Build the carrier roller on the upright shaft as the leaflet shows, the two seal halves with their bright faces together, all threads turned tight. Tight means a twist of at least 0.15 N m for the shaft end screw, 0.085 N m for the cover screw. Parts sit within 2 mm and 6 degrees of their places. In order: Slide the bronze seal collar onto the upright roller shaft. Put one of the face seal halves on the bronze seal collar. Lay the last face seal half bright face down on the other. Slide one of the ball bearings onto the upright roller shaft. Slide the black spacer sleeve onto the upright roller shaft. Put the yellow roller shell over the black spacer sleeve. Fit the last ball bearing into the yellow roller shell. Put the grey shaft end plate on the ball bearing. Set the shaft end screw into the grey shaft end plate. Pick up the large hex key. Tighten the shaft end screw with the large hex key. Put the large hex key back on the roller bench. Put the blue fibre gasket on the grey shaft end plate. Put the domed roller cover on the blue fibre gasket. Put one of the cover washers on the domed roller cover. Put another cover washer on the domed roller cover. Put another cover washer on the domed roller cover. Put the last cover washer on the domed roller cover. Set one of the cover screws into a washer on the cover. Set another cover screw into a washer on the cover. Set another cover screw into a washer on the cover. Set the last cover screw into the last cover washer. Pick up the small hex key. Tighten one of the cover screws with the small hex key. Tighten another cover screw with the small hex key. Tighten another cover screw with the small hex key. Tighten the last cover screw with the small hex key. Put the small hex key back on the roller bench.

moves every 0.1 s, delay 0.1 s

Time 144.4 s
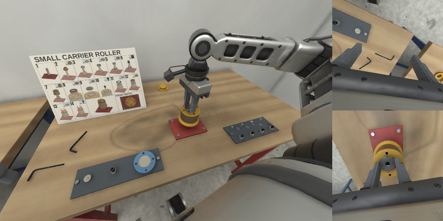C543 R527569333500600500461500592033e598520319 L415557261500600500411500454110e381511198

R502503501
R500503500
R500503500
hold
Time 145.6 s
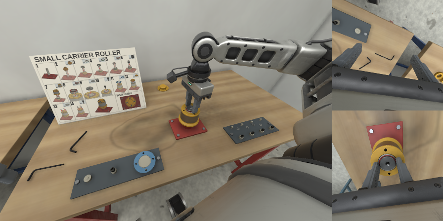C543 R528571334500600500461500592047e598520319 L415557261500600500411500454110e381511198

hold
R500498500
R500493500
R495490497
R483495488
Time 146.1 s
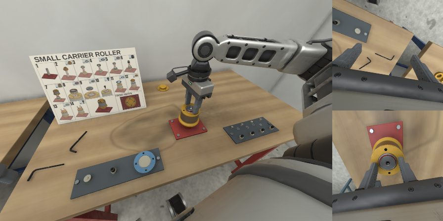C543 R528569334500600500461500592047e597520319 L415557261500600500411500454110e381511198

R471501479499499500497
R461505472499498500500
R455507468e457494523
R453510467500499501500e451493521
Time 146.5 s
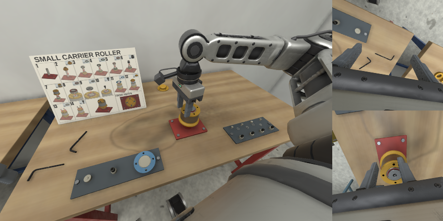C543 R514569324500600500460501591044e583518327 L415557261500600500411500454110e381511198

R453511467500499501495e448498519
R454512467500498501500e443501515
R454514467500498500496e441501511
R454515468
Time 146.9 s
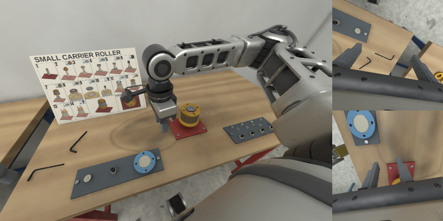C543 R494574309500600500458500591035e559517334 L415557261500600500411500454110e381511198

R454515468500499501496
R454516467
R455515468500498501496
R457514469
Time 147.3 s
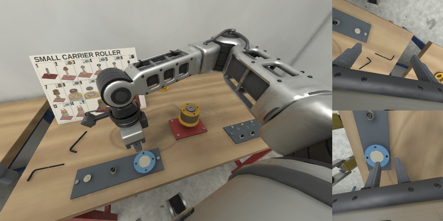C543 R475581295500600500457500590027e533521332 L415557261500600500411500454110e381511198

R462513473
R472510480500499500500e469504488
R483506488e482500492
R493502495
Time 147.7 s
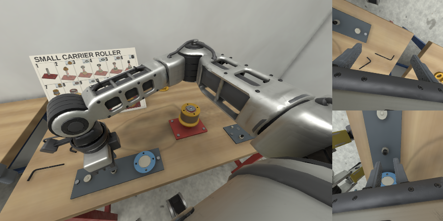C543 R460586285500600500455500589027e518523326 L415558261500600500411500454110e381511198

R498500499
hold
hold
R500509500
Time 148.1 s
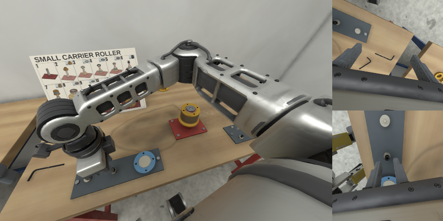C543 R459586284500600500455500589027e517523326 L415557261500600500411500454110e381511198

R501518500
R501520499
R500516500
R500509500
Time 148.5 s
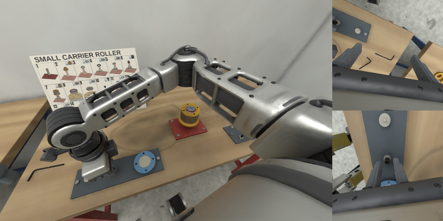C543 R459593284500600500455500589027e517527326 L415557261500600500411500454110e381511198

hold
hold
R500500500500500500474
hold
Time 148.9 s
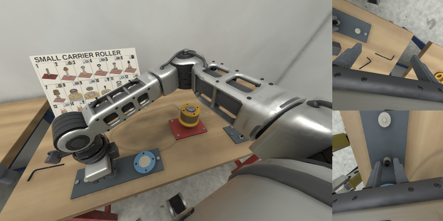C543 R459595284500600500455500589022e517528326 L415557261500600500411500454110e381511198

hold
hold
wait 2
R500489500 L499507512500505500490
R502479501 L499515526500510500473
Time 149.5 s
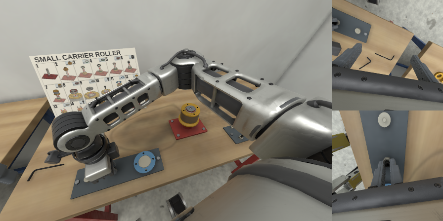C543 R459593284500600500455500589012e517527326 L415558263500600500410500456100e381511199

R512480509 L498523539500515500500
R524485517 L497529548500518500481
R534484525 L497532553500520500500
R541482530e552487515 L497532554501521500482e507502551
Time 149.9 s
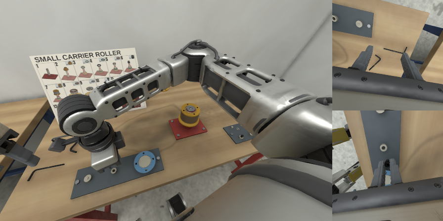C543 R468585291500600500455500589012e528523330 L413570282500600499402500480064e381510218

R544481532e557486512 L497532554501522500500e510505550
R545480532e558489507 L497532554501522500483e513510550
R544480532e558490502 L497531554501521500500
R544480532 L497529550501519500493
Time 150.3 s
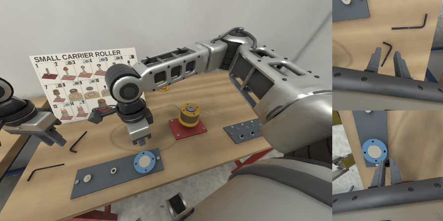C543 R487576305499600500455500589012e553517334 L412583305501600499401501512029e386513239

R544481532 L498523539501515500500
R544481532 L499515527501510501500
R544481531 L499507514501505501500
R544481531 L500502504501502500500
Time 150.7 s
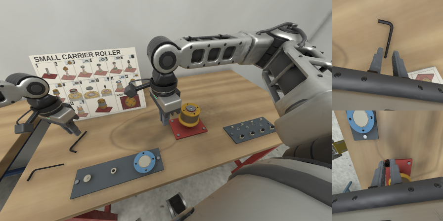C544 R506568318500600500455500589012e578516329 L411591317500600499404500528022e392518250

R543484531 L500500500
R540488529e536501480
R531494523e526501484
R520500515
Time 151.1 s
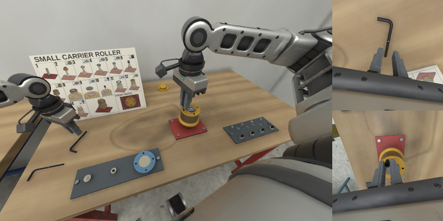C543 R523562330500600500455500589012e594517321 L411591317500600500404500529022e391519250

R510503508
hold
hold
hold
hold
